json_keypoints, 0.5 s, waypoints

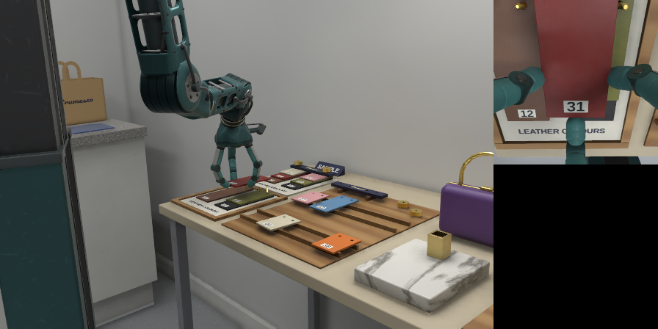R 295 313 856, 0 -1 -100, -13 -99 1, 54, tips 0 -38 153, 34 19 153, -25 15 150. Base. Camera 4 -830 1193, 26 93 -24, 96 -28 -4
{"arm": {"points": [294.6, 314.4, 976.1, 299.8, 350.2, 855.8, 289.9, 276.6, 856.4], "thumb": [0.0, -38.3, 152.7], "index": [33.6, 19.4, 152.7], "middle": [-25.2, 14.6, 150.4]}, "base": [0.0, 0.0, 0.000]}

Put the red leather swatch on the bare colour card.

{"arm": {"points": [261.7, 366.7, 971.3, 265.8, 395.9, 851.3, 257.8, 337.1, 851.4], "thumb": [0.0, -31.1, 151.2], "index": [23.7, 13.5, 150.4], "middle": [-24.6, 13.7, 150.5]}, "base": [0.1, 0.0, 0.000]}
